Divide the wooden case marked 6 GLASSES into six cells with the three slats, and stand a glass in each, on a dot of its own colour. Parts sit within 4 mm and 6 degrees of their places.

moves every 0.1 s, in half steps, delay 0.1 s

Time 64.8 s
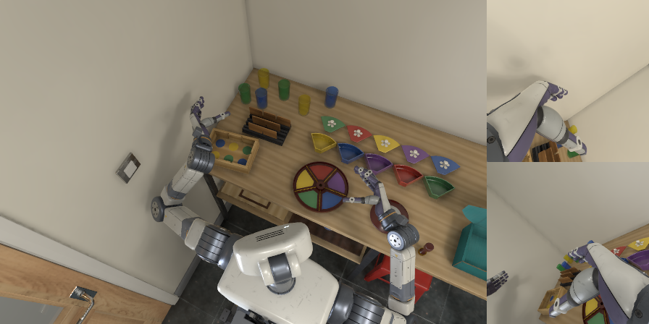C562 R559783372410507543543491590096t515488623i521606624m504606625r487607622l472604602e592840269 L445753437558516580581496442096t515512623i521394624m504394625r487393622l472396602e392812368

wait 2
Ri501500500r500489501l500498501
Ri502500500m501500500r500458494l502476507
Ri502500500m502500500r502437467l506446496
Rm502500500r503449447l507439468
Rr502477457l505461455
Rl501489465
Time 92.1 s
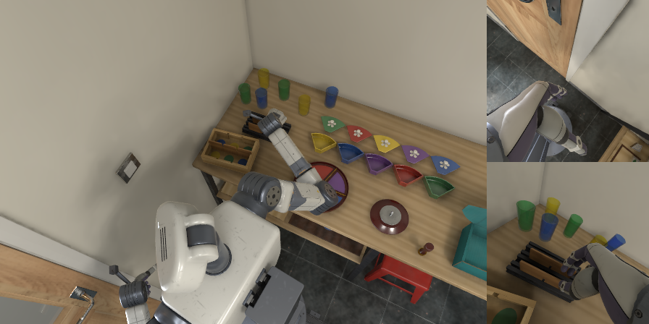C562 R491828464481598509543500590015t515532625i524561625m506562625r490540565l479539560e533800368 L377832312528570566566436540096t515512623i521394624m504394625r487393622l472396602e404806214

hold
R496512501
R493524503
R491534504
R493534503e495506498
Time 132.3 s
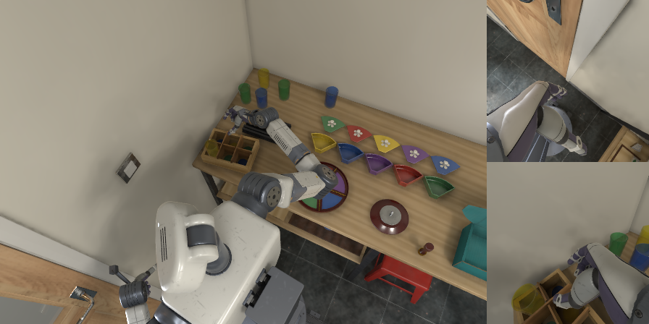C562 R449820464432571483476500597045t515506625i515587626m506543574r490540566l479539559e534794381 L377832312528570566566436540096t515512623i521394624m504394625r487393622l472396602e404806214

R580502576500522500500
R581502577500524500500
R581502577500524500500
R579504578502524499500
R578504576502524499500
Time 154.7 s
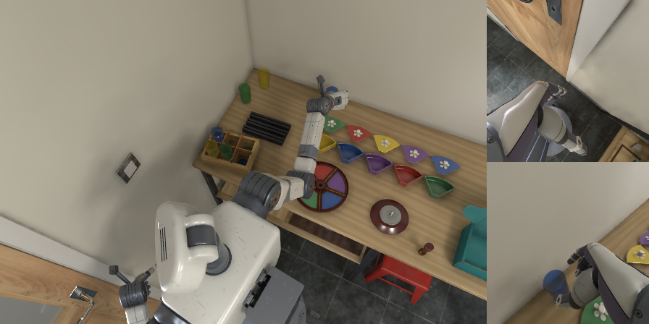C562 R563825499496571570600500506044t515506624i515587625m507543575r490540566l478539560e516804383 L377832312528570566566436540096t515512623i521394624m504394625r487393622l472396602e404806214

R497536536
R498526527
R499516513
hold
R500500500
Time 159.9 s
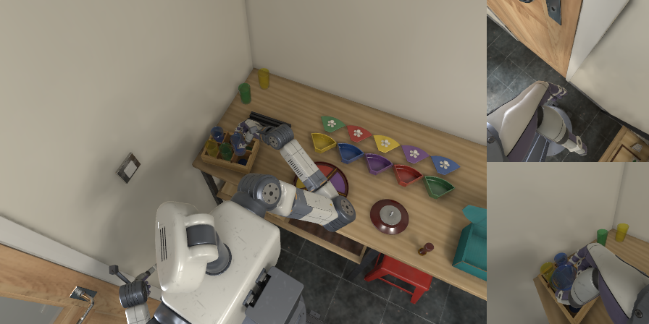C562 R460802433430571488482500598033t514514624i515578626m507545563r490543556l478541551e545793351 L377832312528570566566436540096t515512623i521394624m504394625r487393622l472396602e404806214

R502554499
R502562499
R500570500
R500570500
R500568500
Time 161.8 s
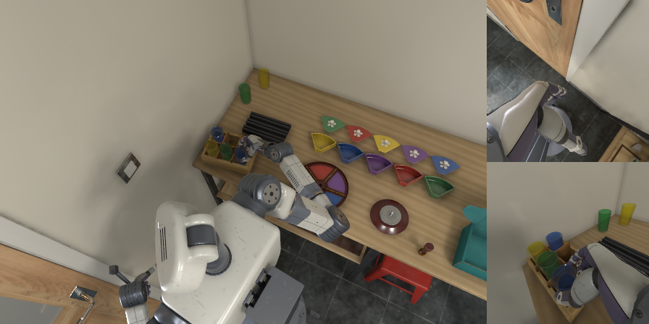C562 R460830433430571488482500598038t515510624i514582626m507545563r490543556l478541551e540798344 L377832312528570566566436540096t515512623i521394624m504394625r487393622l472396602e404806214

Ri500503500m500498507r500498507l501498506
R500496500m500500506r500500504l500499504
R500482500t500501500m500500505r500500504l500500503
R501466502r500500502l500500502
R502460506500502500500r500500502
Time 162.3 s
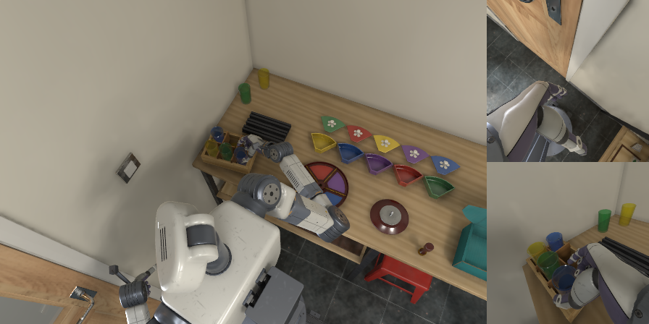C562 R460828433430571488482500598045t515506624i515588626m507544572r490541563l478540557e540798344 L377832312528570566566436540096t515512623i521394624m504394625r487393622l472396602e404806214

R506464515500504500500
R514474540500510500500r500499501l501500501
R522482565500516500500r500499501
R527492584500522500500
R533496592500526500500r500500501l500500501
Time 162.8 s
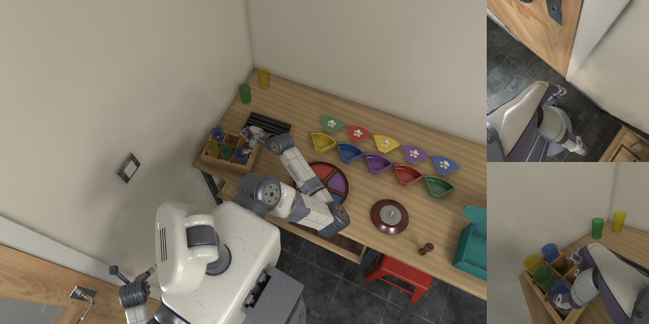C562 R463821441430571492489500599044t515506624i515588626m507543574r490541565l479539559e540798349 L377832312528570566566436540096t515512623i521394624m504394625r487393622l472396602e404806214

R535498598500526500500
R536500600500528500500
R535500602500528500500
R536502604500528500500
R536504604500528500500
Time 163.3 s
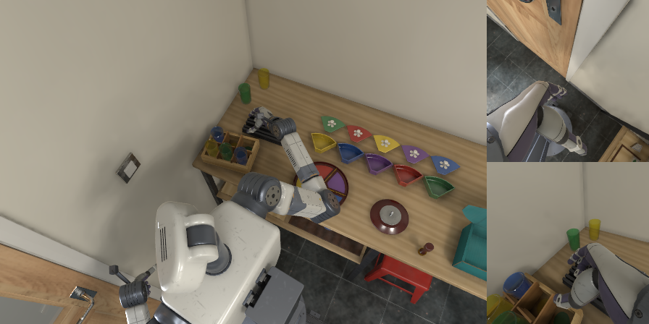C562 R472820466430570508512500599044t515506624i515588626m507543574r490541566l478539560e534801362 L377832312528570566566436540096t515512623i521394624m504394625r487393622l472396602e404806214

R536504604499530498500
R536502604501530497500
R534502605502530499500
R534504607502530499500
R534504605499530498500
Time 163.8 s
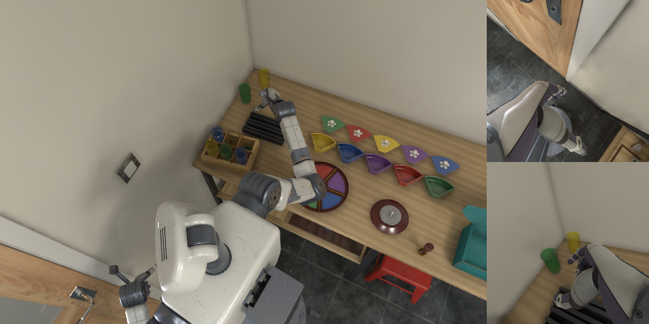C562 R481821494434570525536500593044t515506624i515588626m507543574r490541566l478539560e524802379 L377832312528570566566436540096t515512623i521394624m504394625r487393622l472396602e404806214

R534504605499528498500
R534504605500528500500
R532504601502528499500
R531502593501528497500
R523502573501522497500
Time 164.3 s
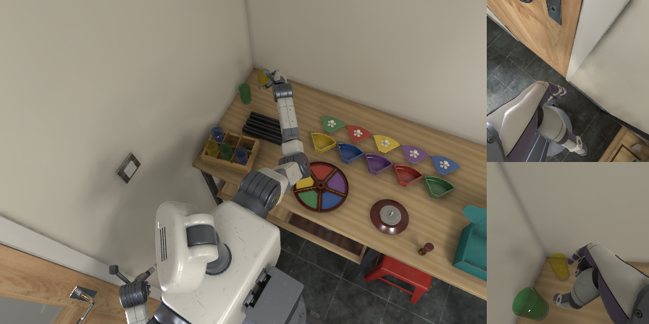C562 R490821521442570540557501582044t515506624i515588626m507543574r490541566l478539560e512796399 L377832312528570566566436540096t515512623i521394624m504394625r487393622l472396602e404806214

R516500550499514498500
R508500525
hold
R500500500502502499500
hold
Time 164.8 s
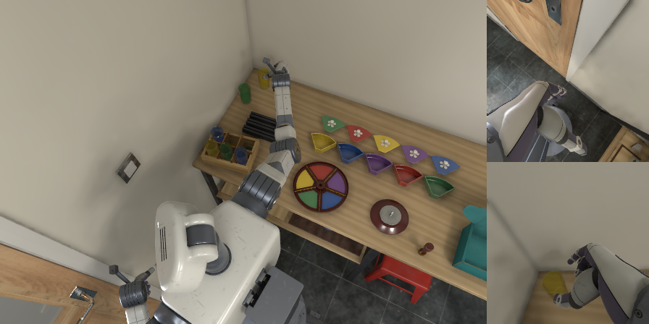C562 R494822533447571546566501575044t515506624i515588626m507543574r490541566l478539560e505789409 L377832312528570566566436540096t515512623i521394624m504394625r487393622l472396602e404806214

hold
hold
hold
R491512506
R482524514
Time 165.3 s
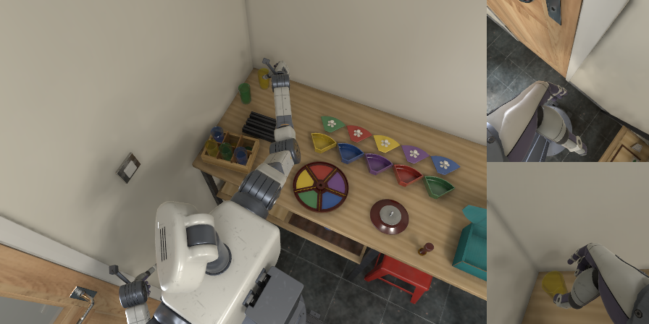C562 R494822533447571547566500575044t515506624i515588626m507543574r490541566l478539560e505790409 L377832312528570566566436540096t515512623i521394624m504394625r487393622l472396602e404806214

R472536522
R470538527
R472536522
R479528517
R490514508500500500500
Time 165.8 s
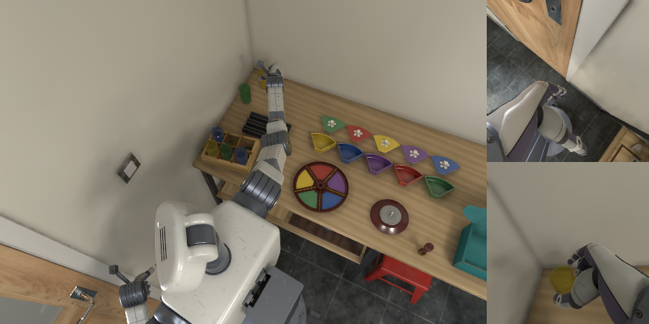C562 R487831538447571547566500575044t515506624i515588626m507543574r490541566l478539560e498785415 L377832312528570566566436540096t515512623i521394624m504394625r487393622l472396602e404806214

hold
R500500500
hold
hold
Rt500505500i500497500
Rt500511500i500491500
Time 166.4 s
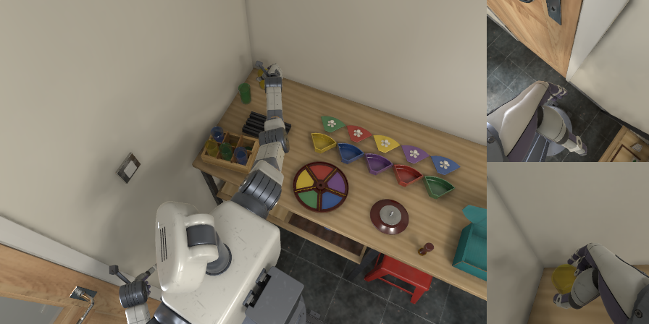C562 R486832539447571547566500575044t515506624i515588626m507543574r490541566l478539560e496783417 L377832312528570566566436540096t515512623i521394624m504394625r487393622l472396602e404806214

Rt500511500i500491500
Rt500503500i500491500
Ri501499500
Rt501506499i501494499m500500499r500500499l500500499
Rt501513498i501489498m500500497r500500497l501500497
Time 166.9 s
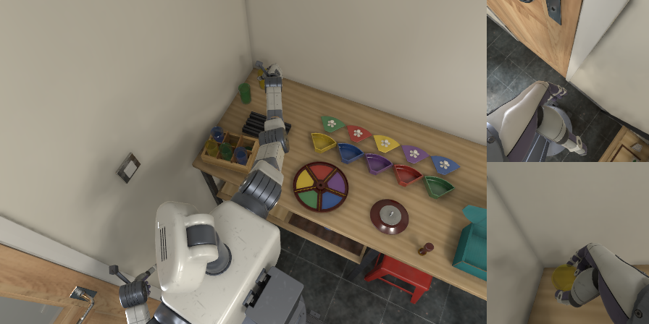C562 R486832539447571547566500575034t514513625i515580626m507543574r490541566l478539560e496783417 L377832312528570566566436540096t515512623i521394624m504394625r487393622l472396602e404806214

Rt501514498i501487498
Rt501516498i501485498m500500497r500500497
Rm500500497r500500497l501500498
Rm500500497l500500498
Ri502485498m500500497r500500497l500500498
Rm500500497r500500497l500500498
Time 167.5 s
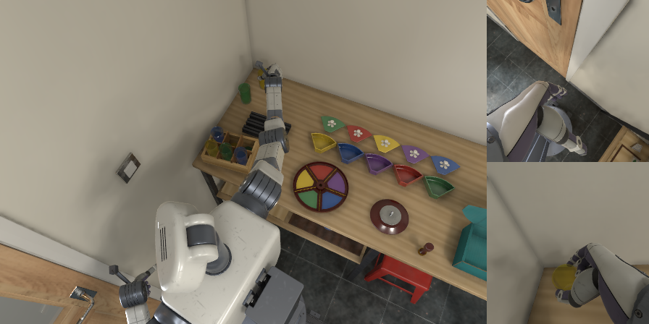C562 R486832539447571547566500575032t515515624i515579625m507543568r490540561l479540555e495783417 L377832312528570566566436540096t515512623i521394624m504394625r487393622l472396602e404806214

R500498500
R500482500m500500497r500501497l500501498
R499464498
R497436493500498500500
R496416484500494500500t502515498m500501498r499501499l500501499
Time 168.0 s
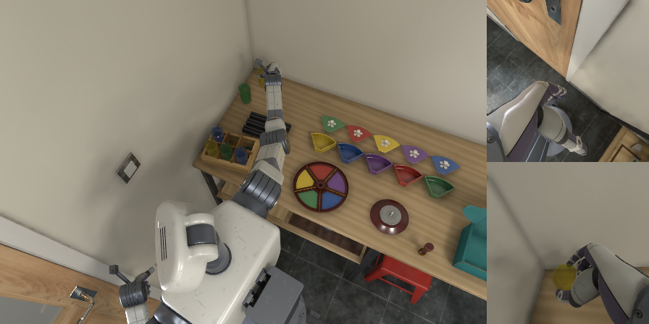C562 R486827539447571547566500575032t514515624i515580625m507543564r490541557l479541552e496784416 L377832312528570566566436540096t515512623i521394624m504394625r487393622l472396602e404806214

R491402471500488500500e544516476
R482408455500480500500
R473422438500474500500m500501500r500501499l500501499
R468436425500468500500
R464456415500464500500
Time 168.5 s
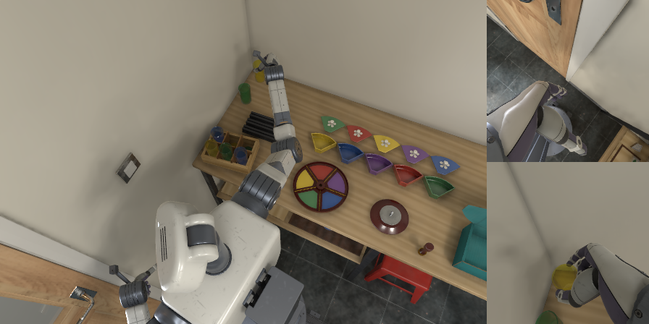C562 R482806528441571539555500584032t514515624i515580625m507545563r490542556l478542551e506789409 L377832312528570566566436540096t515512623i521394624m504394625r487393622l472396602e404806214

R462470410501462502500
R461486408499460503500
R462494410498460501500
R460500411498460501500
R460502411501462502500
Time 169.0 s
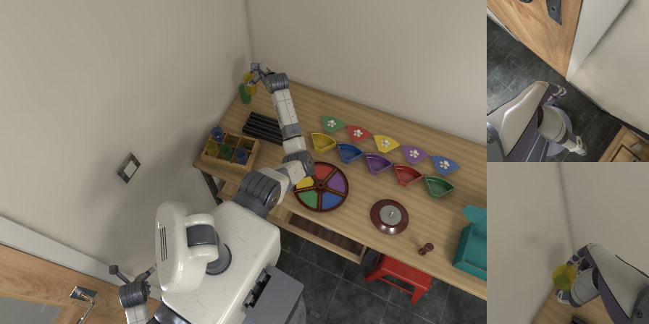C562 R472800505432572518525500597032t514515624i515580625m507545563r490543556l478542551e516795398 L377832312528570566566436540096t515512623i521394624m504394625r487393622l472396602e404806214

R460504411501462502500
R461506408498462501500
R459506409498460501500
R460504411499460503500e524506469
R460504411501460502500t503515498i501485498r500501500
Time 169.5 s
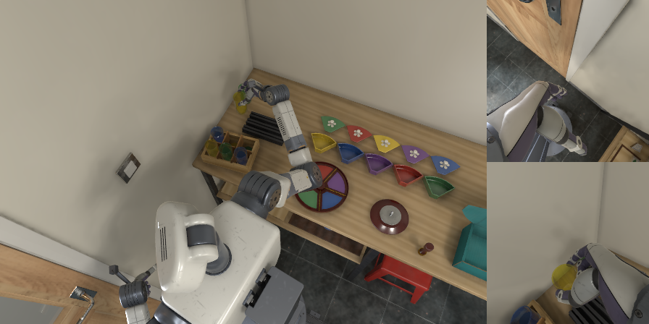C562 R461801481430571495492500600032t514515624i515580625m507545563r490543556l478542551e522799388 L377832312528570566566436540096t515512623i521394624m504394625r487393622l472396602e404806214

R460504411500462500500
R461504414498464501500
R463504424498468501500
R472504442499474503500
R482502462501482502500
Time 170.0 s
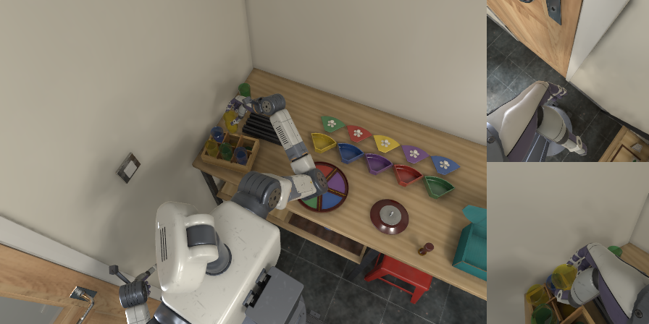C562 R452802459435571474463500593033t516515624i515579625m507545563r490543556l478542551e526800381 L377832312528570566566436540096t515512623i521394624m504394625r487393622l472396602e404806214

R492500480
hold
R500500500498500501500
hold
R498502501
